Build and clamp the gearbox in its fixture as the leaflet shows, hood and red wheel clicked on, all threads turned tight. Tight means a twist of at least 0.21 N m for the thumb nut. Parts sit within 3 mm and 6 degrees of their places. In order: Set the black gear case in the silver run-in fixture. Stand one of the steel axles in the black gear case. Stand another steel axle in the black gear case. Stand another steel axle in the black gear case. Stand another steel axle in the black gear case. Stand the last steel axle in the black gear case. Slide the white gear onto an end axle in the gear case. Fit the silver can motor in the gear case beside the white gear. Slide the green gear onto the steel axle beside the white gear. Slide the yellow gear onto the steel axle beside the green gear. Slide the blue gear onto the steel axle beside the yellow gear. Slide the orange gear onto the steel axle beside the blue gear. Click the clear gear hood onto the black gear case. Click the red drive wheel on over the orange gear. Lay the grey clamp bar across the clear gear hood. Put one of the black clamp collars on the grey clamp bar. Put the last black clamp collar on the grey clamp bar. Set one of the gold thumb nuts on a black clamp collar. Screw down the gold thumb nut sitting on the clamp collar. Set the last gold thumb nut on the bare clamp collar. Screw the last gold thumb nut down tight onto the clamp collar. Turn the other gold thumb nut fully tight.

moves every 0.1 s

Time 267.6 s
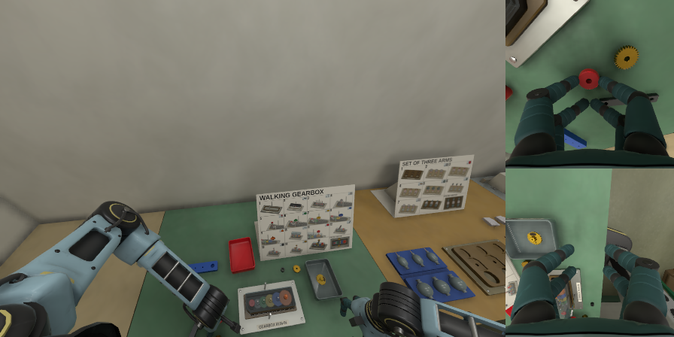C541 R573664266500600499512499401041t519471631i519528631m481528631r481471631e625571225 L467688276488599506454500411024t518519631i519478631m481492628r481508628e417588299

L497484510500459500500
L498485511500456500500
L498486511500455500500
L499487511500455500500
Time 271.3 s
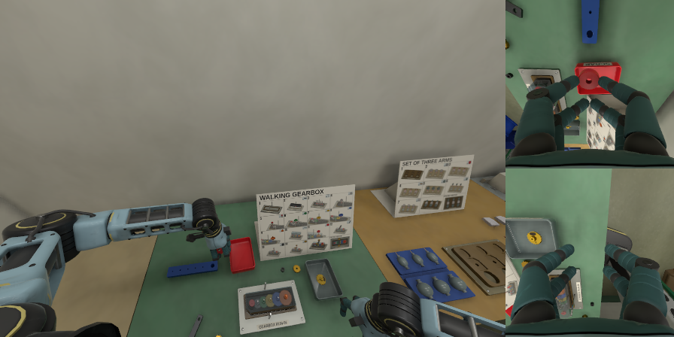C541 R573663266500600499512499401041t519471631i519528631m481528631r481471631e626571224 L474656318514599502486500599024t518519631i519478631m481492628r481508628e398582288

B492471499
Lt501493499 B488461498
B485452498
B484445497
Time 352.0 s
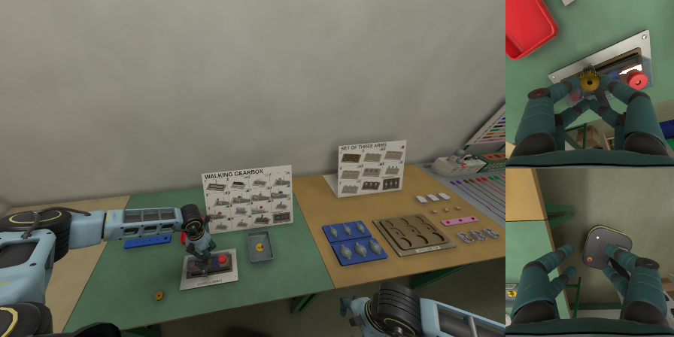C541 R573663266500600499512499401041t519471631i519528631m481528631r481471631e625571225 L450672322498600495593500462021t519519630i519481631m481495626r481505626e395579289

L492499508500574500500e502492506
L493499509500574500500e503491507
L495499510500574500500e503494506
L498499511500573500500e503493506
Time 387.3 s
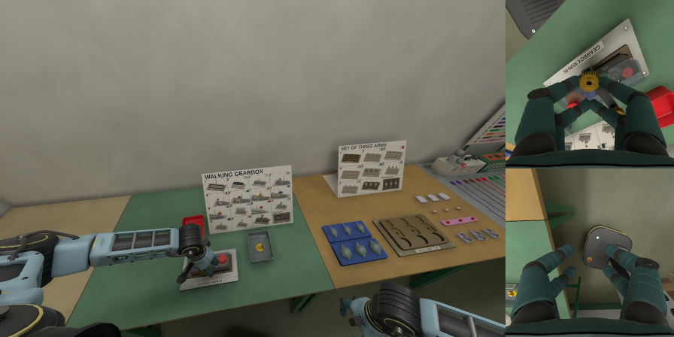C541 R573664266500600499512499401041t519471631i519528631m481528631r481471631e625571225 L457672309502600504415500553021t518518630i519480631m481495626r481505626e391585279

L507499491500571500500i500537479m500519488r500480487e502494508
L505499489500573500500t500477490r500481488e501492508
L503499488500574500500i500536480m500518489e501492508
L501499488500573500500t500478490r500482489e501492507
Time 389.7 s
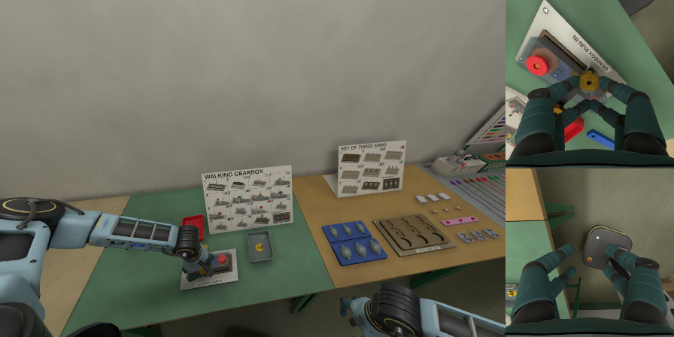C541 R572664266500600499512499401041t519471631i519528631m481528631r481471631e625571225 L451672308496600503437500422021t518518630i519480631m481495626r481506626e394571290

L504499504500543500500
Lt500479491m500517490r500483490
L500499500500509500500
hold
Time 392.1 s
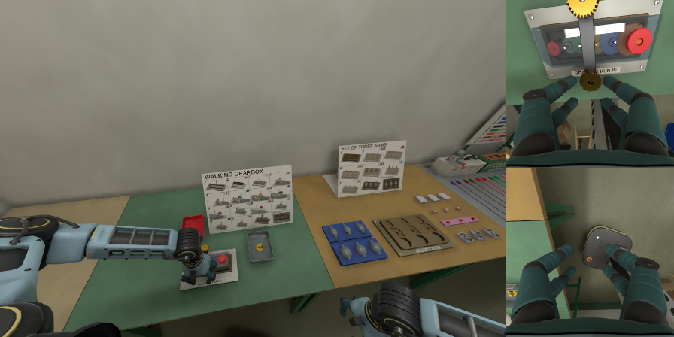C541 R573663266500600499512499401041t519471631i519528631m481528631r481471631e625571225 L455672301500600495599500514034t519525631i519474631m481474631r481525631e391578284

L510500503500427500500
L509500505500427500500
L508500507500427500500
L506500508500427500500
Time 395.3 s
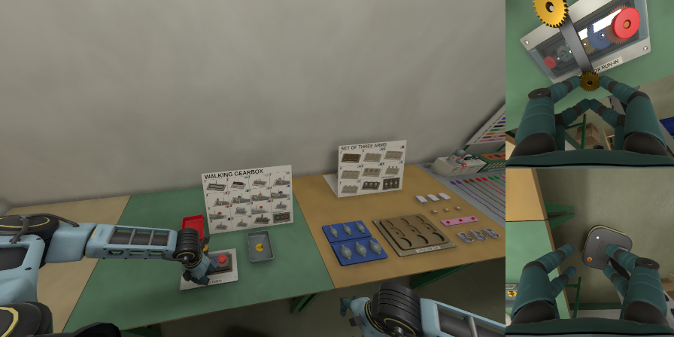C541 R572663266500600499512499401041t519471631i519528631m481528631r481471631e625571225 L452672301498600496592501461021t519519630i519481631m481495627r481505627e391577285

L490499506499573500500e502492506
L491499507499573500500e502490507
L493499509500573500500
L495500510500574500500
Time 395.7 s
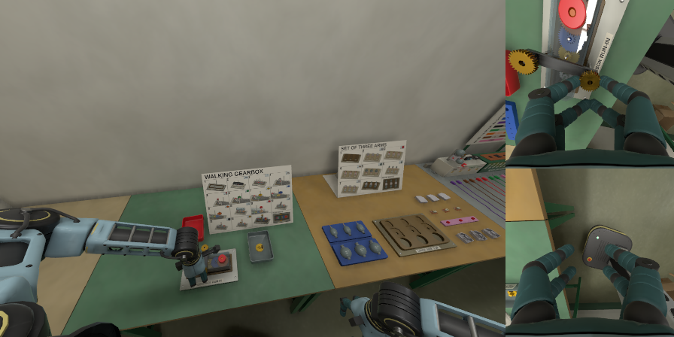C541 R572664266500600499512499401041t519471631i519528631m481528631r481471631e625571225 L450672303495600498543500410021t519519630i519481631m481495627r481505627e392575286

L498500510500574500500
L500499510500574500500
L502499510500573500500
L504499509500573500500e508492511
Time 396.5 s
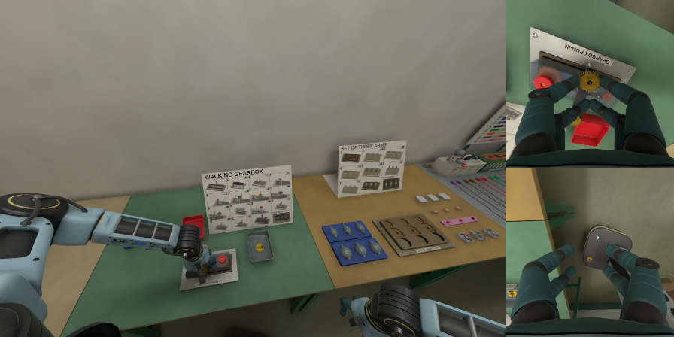C541 R572664266500600499512499401041t519471631i519528631m481528631r481471631e625571225 L452673309498600505412500453021t519519630i519481631m481495627r481505627e395571291

hold
hold
hold
hold
L499500499500501500500t500490497i501516494m500508496r500492496
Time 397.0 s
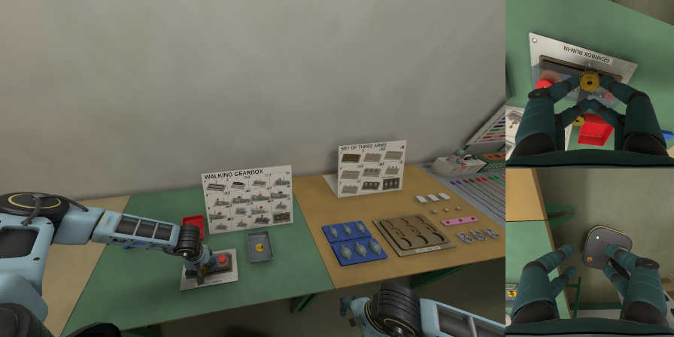C541 R572664266500600499512499401041t519471631i519528631m481528631r481471631e625571225 L452673309498600505408500460022t519519630i519481631m481495627r481506627e395570292

L499499499500499500500t500499500i500499500m500499500r500499500
L497499498500481500500t500502500i500498500m500498500r500502500
L494499496500460500500t500504500i500497500m500496500r500504500
L493500493500441500500t500507500i500495500m500489502r500512502
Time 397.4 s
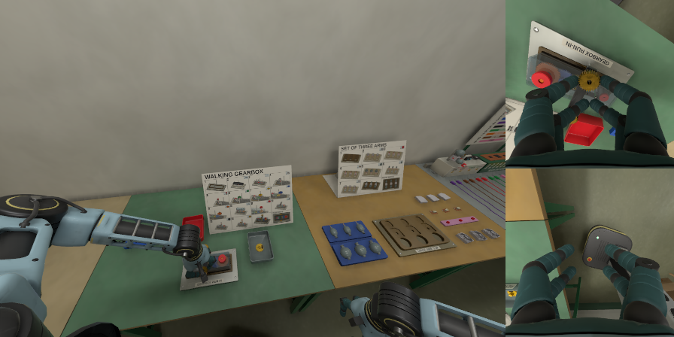C541 R572664266500600499512499401041t519471631i519528631m481528631r481471631e625571225 L451672309497600504421500439029t519522631i519477631m481491627r481509627e395571291

L493500491500431500500t499507500i500495500m500486503r500514503
L495500489500426500500t499502500i500498500m500487503r500513503
L497500488501424500500m500491502r500509502
L499500487501423500500m500494501e497506494
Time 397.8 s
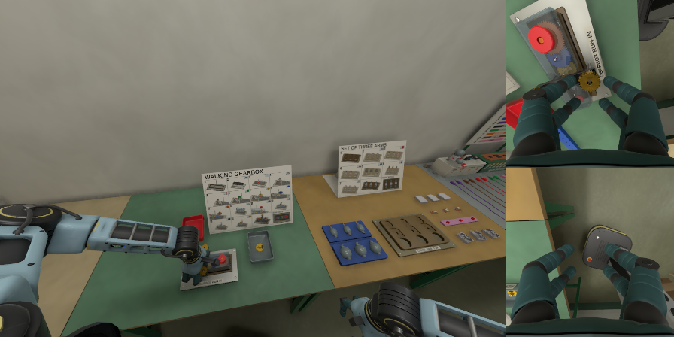C541 R573664266500600499512499401041t519471631i519528631m481528631r481471631e625571225 L450673305495600501491500400035t518526631i519474631m481477630r481523630e393574288

L501499488501423500500r500503501
L503499489500423500500r500502501
L506500489500423500500
L508500491500423500500r500501500
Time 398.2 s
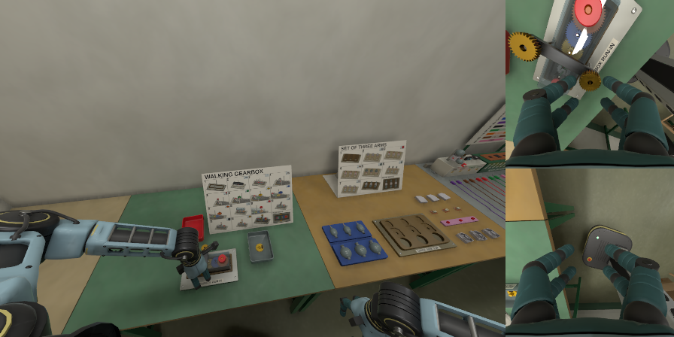C541 R573664266500600499512499401041t519471631i519528631m481528631r481471631e625571225 L451672302496600497562500422035t518526631i519474631m481475631r481525631e392576286

L509500492500423500500
L510499495500423500500
L511499497501423500500e501507497
L512500500501423500500e502506499
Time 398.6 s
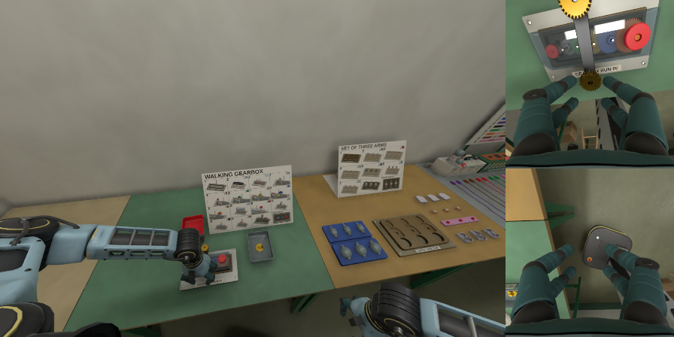C541 R573663266500600499512499401041t519471631i519528631m481528631r481471631e625571225 L454672300499600495600500497035t518526631i519474631m481475631r481525631e391578284

L511500503501422500500
L510500505500422500500
L508500507500423500500
L506500508500423500500
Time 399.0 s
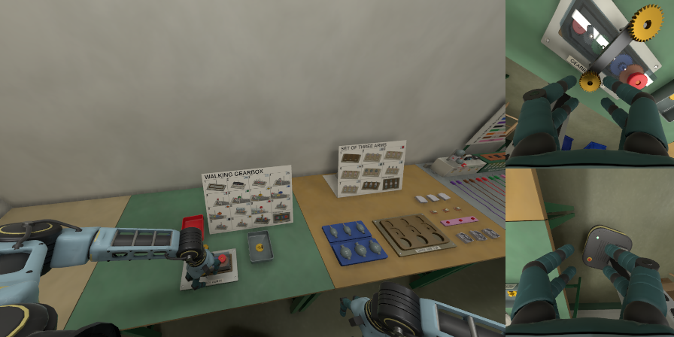C541 R572664266500600499512499401041t519471631i519528631m481528631r481471631e625571225 L458673302504600497558501581035t518526631i519474631m481475631r481525631e392581283

L504500510501423500500
L502499510501423500500
L500499511501423500500t500495500i500506499m500505500r500494500e500505496
L497499511501423500500t500490500i500506499m500510500r500490500e499504496
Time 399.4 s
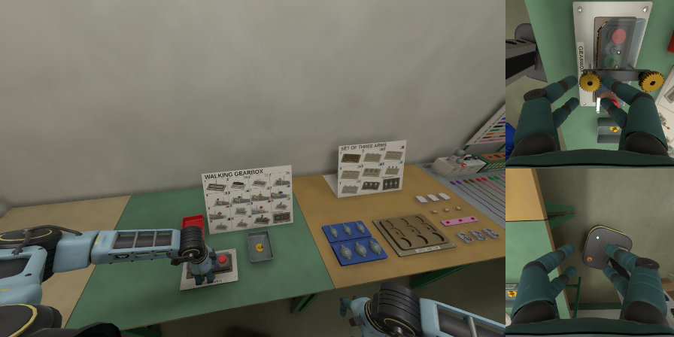C541 R573664266500600499512499401041t519471631i519528631m481528631r481471631e625571225 L459673306504600501476500597030t518523631i519476631m481477631r481523631e392584281

L495500510501423500500t500496500i500505500r500495500
L493500507500427500500t500499500i500504500m500504500r500495500
L492500505500434500500t500495498i500507498m500506498r500492497
L494500503501453500500t500481493i500525490m500522490r500475489
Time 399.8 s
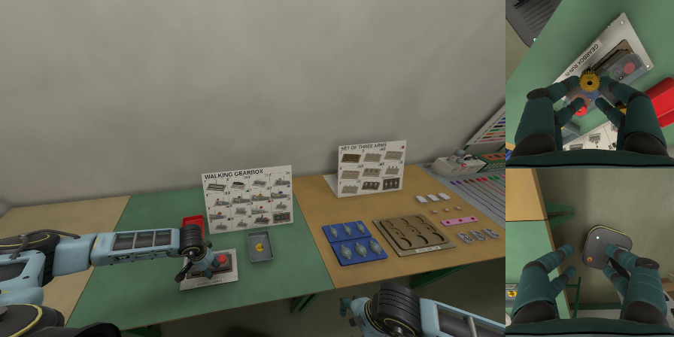C541 R573664266500600499512499401041t519471631i519528631m481528631r481471631e625571225 L456673309502600504414500551024t518520631i519479631m481486630r481514630e392585280

L496500501501473500500t500471485i500539477m500536477r500463476
L498499500t500470484i500542473m500533476r500467476
Lt500472486i500540475m500526482r500475482
Lt501474488i500538478m500524485r500477485
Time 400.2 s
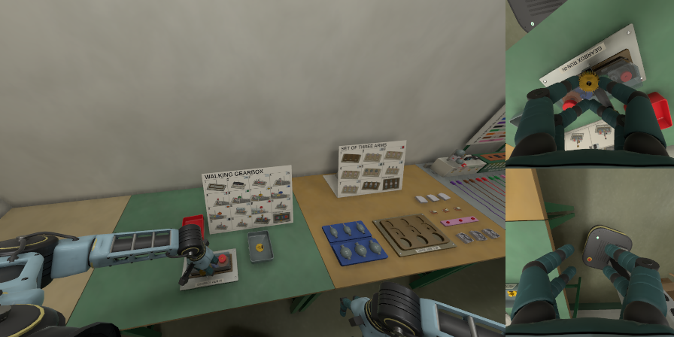C541 R573664266500600499512499401041t519471631i519528631m481528631r481471631e625571225 L456673309501600505407499537021t518517630i519480631m481495626r481504626e391586279

L500499499500499500500t501476489i500537479m500522486r500478486
Li500536481m500521487r500479487
Lt500477490i500534482m500520488r500480488
Lt500478491i500533483m500519489r500481489
Lt500479491m500518489r500482489
Li500532484r500483489
Lt500480492i500531485m500517490r500484490
Li500530485
hold
Li500530486m500516491r500485491
Lt500481492
Li500529486m500515491
hold
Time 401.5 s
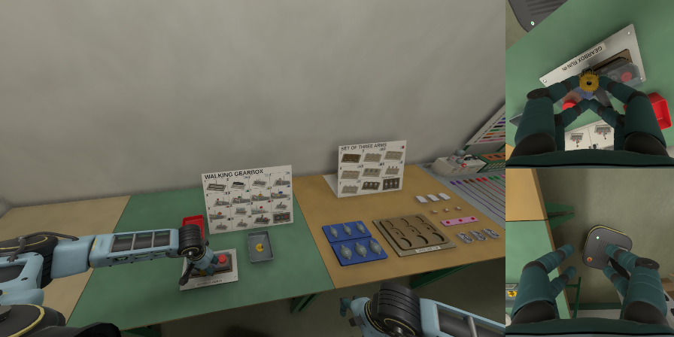C541 R573664266500600499512499401041t519471631i519528631m481528631r481471631e625571225 L456673309501600505407499536021t519518630i519480631m481494627r481505627e391586278

L502499498500510500500t500473487i500540476m500525482r500475482
L504499497500527500500t500470484i500543471m500529478r500471478
L506499495500539500500t500469484i500544470m500530477r500471477
L506499495500541500500
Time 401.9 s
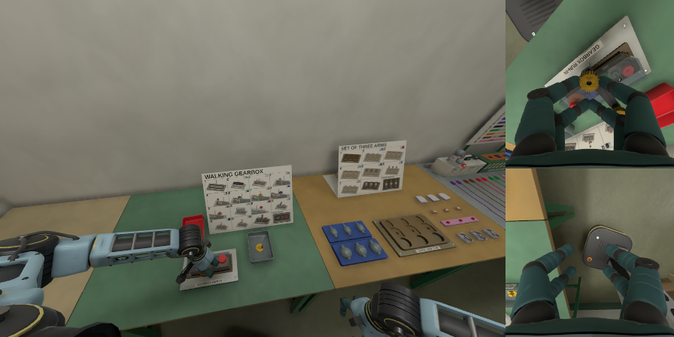C541 R573664266500600499512499401041t519471631i519528631m481528631r481471631e625571225 L457673309503600505417500556021t519518630i519480631m481494627r481504626e392586279

L505499494500538500500e501495506
L504499494500534500500
L503499494500532500500
L503499494500531500500
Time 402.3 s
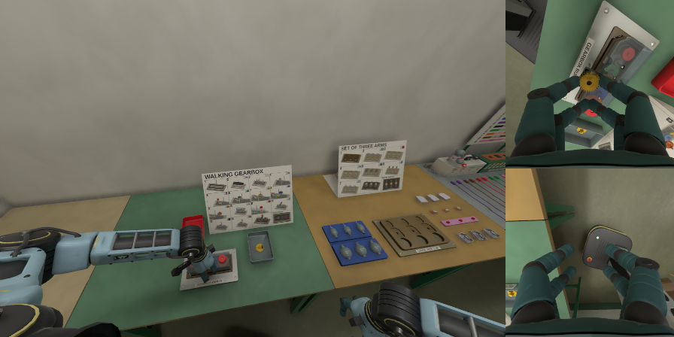C541 R573663266500600499512499401041t519471631i519528631m481528631r481471631e625571225 L458673307504600503446499584021t519518630i519480631m481495627r481504626e392584280

L502499494499531500500t500470484i500543471m500529478r500472478
L502499493499531500500
L501499493500531500500
L501499493500531500500
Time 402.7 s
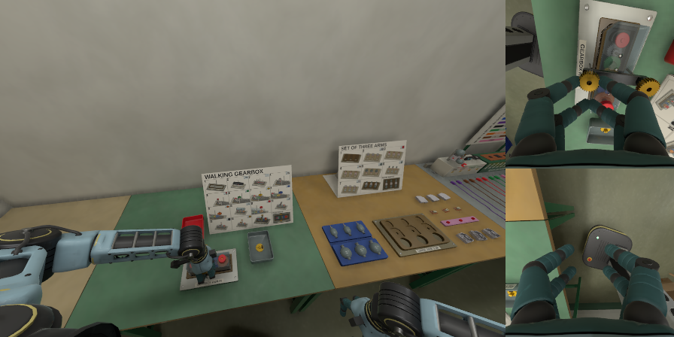C541 R573663266500600499512499401041t519471631i519528631m481528631r481471631e625571225 L459673306505600501478500598021t519518630i519481631m481494627r481504626e392584281

L500499493500531500500
L500499493500531500500
L499499493500531500500
L499499493500530500500
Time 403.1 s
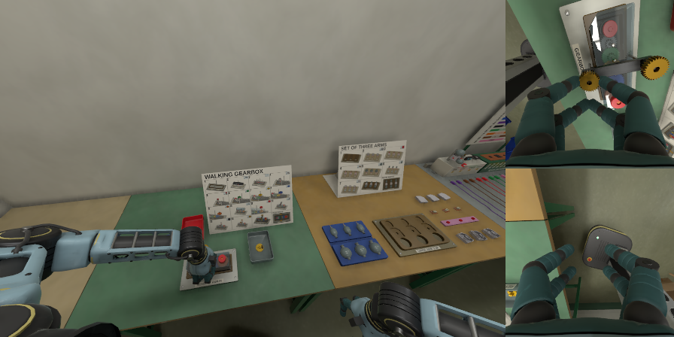C541 R572663266500600499512499401041t519471631i519528631m481528631r481471631e625571225 L459673305505600500509500600021t519518630i519481631m481494627r481504626e392583282

L498499493500530500500
L498499493500531501500
L497499493500531501500e501495505
L497499493500531501500
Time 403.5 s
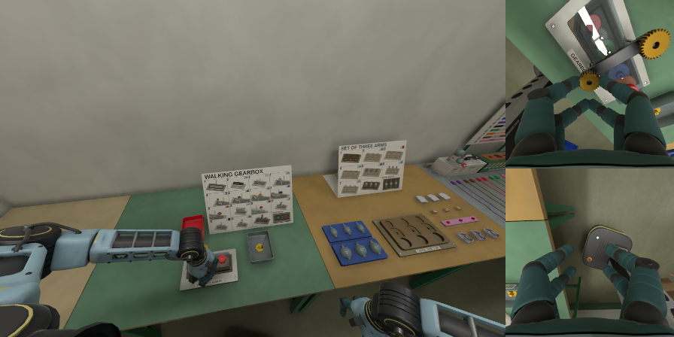C541 R572663266500600499512499401041t519471631i519528631m481528631r481471631e625571225 L458673303504600498546500589021t519518630i519481631m481494627r481504626e392582282

L496499494500531500500
L496499494499531500500
L496499494499530500500
L495499494500530500500
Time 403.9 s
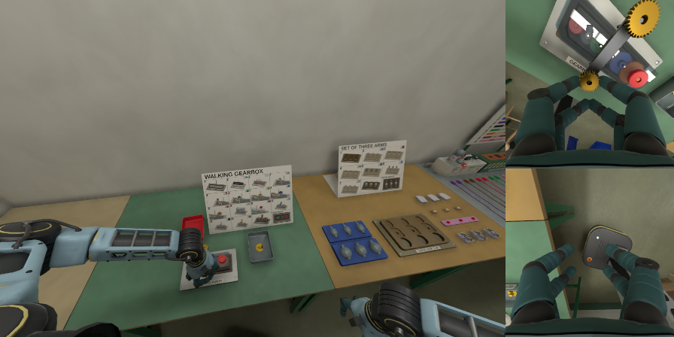C541 R572663266500600499512499401041t519471631i519528631m481528631r481471631e625571225 L457672301503600496574500567021t519518630i519481631m481494627r481504626e392580283

L495499495500531500500i501543471
L494499495500531500500i501543471
L494499496500531501500i501543470
L494499496500531501500i501543470
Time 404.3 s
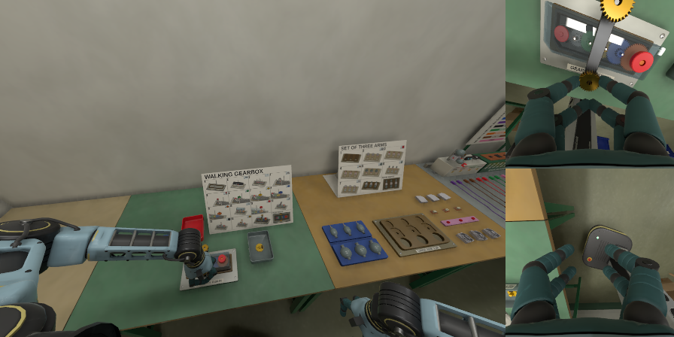C541 R572663266500600499512499401041t519471631i519528631m481528631r481471631e625571225 L456672300502600495592500538021t519518630i519481631m481494627r481504626e391579283

L494499497500531501500i502543471
L494499497500531500500i502543471
L494499497500530500500i502543470
L493499498500530500500i502543470
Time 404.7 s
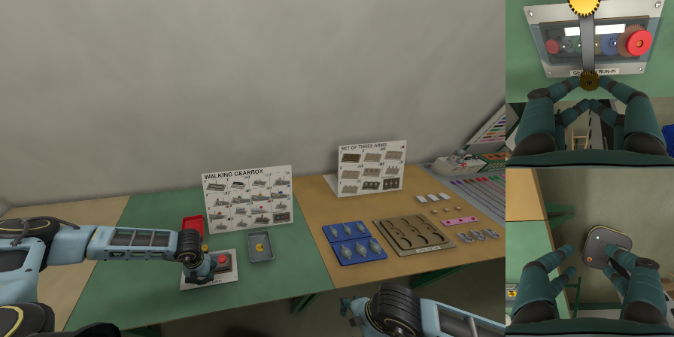C541 R572663266500600499512499401041t519471631i519528631m481528631r481471631e625571225 L455672300500600495600500508021t519518630i519481631m481494627r481504626e391579284

L493498499500531500500i502543470
L493498499500531500500i502543470e501494504
L494499500500531500500i502543470
L494499500500531501500t499470485i502543470
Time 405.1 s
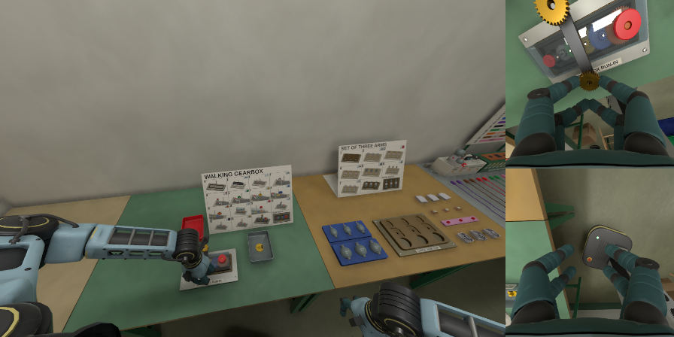C541 R572663266500600499512499401041t519471631i519528631m481528631r481471631e625571225 L453672300499600495595500470021t519518630i519481631m481494627r481504626e391577284

L494499501500531501500i502543470
L494499501500531500500i502543470
L494499501500531500500i502543470
L494499502500531500500i502543470
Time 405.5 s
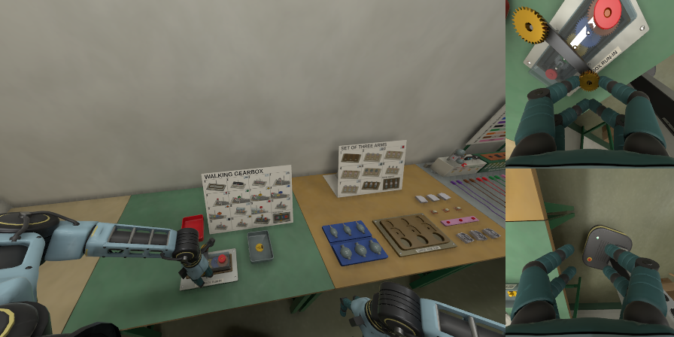C541 R572663266500600499512499401041t519471631i519528631m481528631r481471631e625571225 L451672301497600496579500439021t519518630i519481631m481494627r481504626e391576285

L495499502500531500500i502543470
L495499502500531500500i502543470
L495499503500531500500t499471485i502543470
L496499503501531500500i502543470
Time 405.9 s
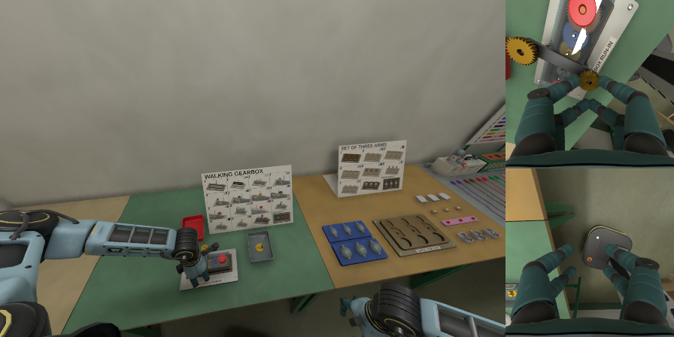C541 R572663266500600499512499401041t519471631i519528631m481528631r481471631e625571225 L450672302496600497554500416021t519518630i519480631m481494627r481504626e391575286

L500500499500497500500i502543470
Li502543470
Li503543470
Li503543470
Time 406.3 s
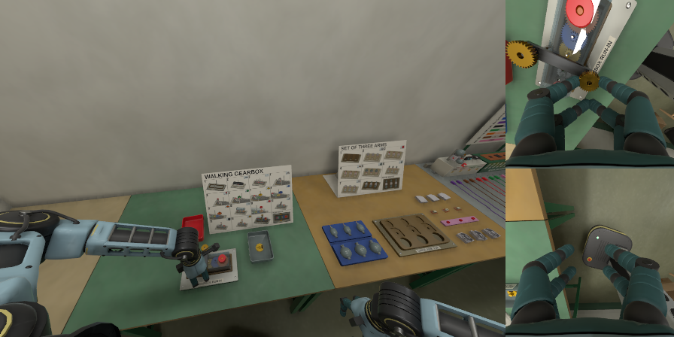C541 R572663266500600499512499401041t519471631i519528631m481528631r481471631e625571225 L451672302496600497554500416021t518518630i519480631m481494627r481504626e392576286

Li503543470
Lt500476489i502537479m500524484r500477484
Lt500490497i501516494m500510495r500491495
Lt500501500i500499500m500499500r500501500
Lt500503500i500497500m500497500r500503500
Lt500505500i500496500m500496500r500504500
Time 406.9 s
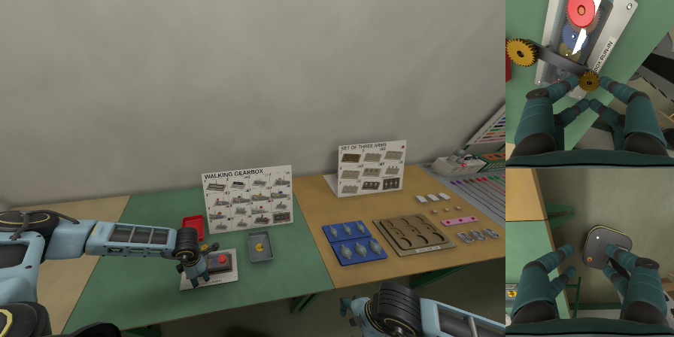C541 R572663266500600499512499401041t519471631i519528631m481528631r481471631e625571225 L451672302496600497556500417024t518520631i519479631m481493627r481506627e392576286

Lt500505500i500495500m500489502r500512502
Lm500488503r500514503
L500499499t501501500i500501500m500489503r500512503
Li500502500m500492502r500508502
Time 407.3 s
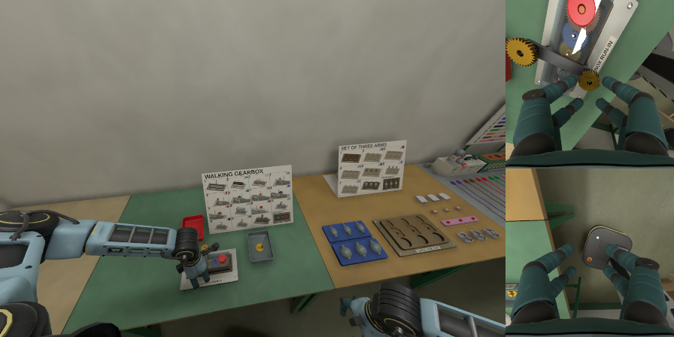C541 R573663266500600499512499401041t519471631i519528631m481528631r481471631e625571225 L451673302496600497556500417034t518525631i519474631m481481630r481519629e392576286

hold
Lr500503501
hold
hold
L501500500501493499500
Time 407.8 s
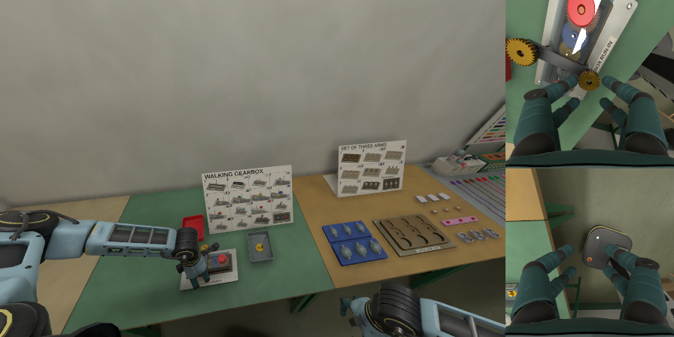C541 R573663266500600499512499401041t519471631i519528631m481528631r481471631e625571225 L451672302496600497556500417032t519524631i519476631m481477631r481523631e392576286

L503500502501485499500
L506500504502471498500m500499500
L508500506503462498500
L508501506503462498500
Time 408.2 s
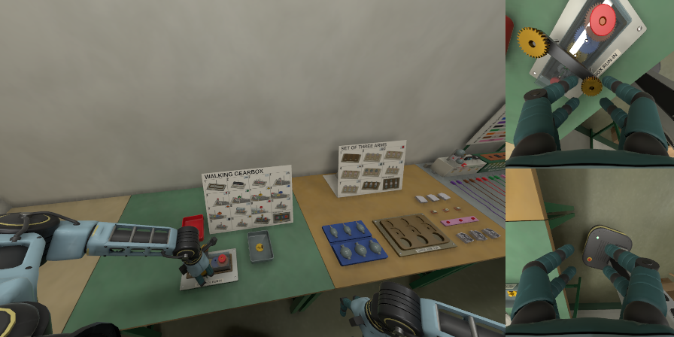C541 R573663266500600499512499401041t519471631i519528631m481528631r481471631e625571225 L453673304498600498579500439032t519524631i519476631m481476631r481523631e392577285

L507501505503469498500t500496500i500505500m500504500r500495500
L505500502502480499500
Lt500496500m500504500
Lt500496500i500504500m500504500r500495500
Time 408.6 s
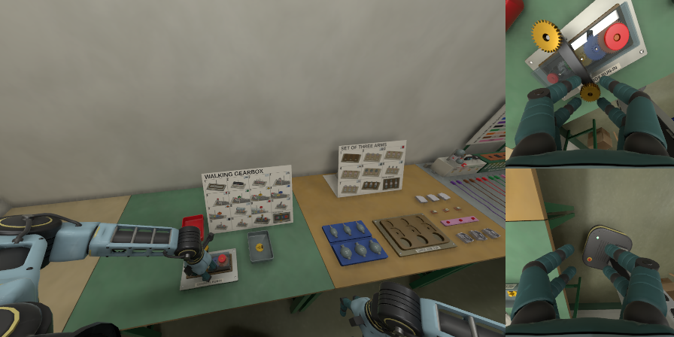C541 R573663266500600499512499401041t519471631i519528631m481528631r481471631e625571225 L454673305500600500591500458023t519520631i519481631m481480631r481519631e392578285

Lt500496500i500504500m500504500r500496500
Lt500496500i500504500m500504500r500496500
Lt500496500i500504500m500504500r500495500
Lt500496500i500504500m500504500
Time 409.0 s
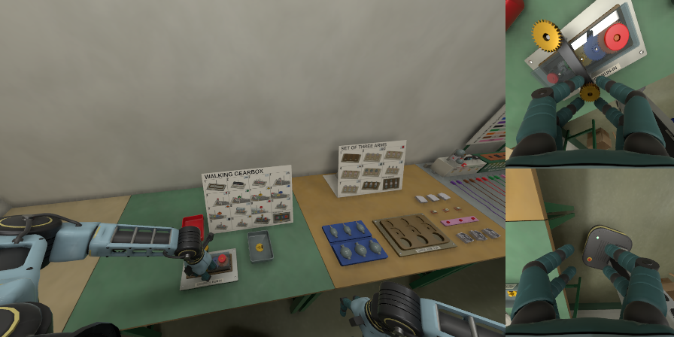C541 R573663266500600499512499401041t519471631i519528631m481528631r481471631e625571225 L454673305500600500591500458013t519515631i519485631m481485631r481514631e392578285

Lt500496500i500504500m500504500r500496500
Lt500496500i500504500m500504500r500495500
Lt500496500i500504500m500504500
Lt500496500i500504500m500504500r500495500
